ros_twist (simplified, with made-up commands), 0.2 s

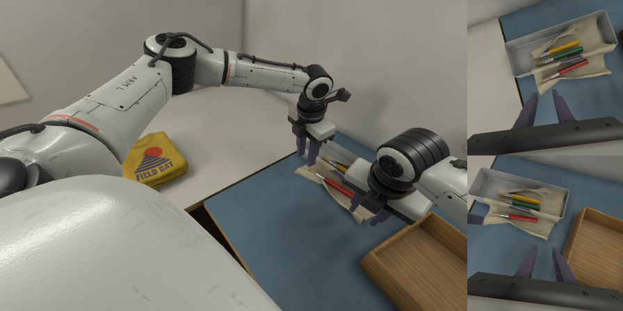R 545 57 90, 35 0 -94, -2 -100 -1, 39. L 614 266 88, 22 -3 -97, -29 -96 -4, 38. Base. Head 48 42. Camera 126 62 528, 50 55 -67, 74 -67 0

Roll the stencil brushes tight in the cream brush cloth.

right_twist: {linear: {x: 0.103, y: 0.014, z: -0.049}, angular: {x: -0.05, y: -0.07, z: -0.42}}
right_gripper: {position: 0.039}
left_twist: {linear: {x: -0.003, y: 0.025, z: -0.037}, angular: {x: -0.10, y: 0.20, z: 0.53}}
left_gripper: {position: 0.038}
cmd_vel: {linear: {x: 0.000, y: 0.000}, angular: {z: 0.00}}
head: {pan: 0.00, tilt: 0.00}
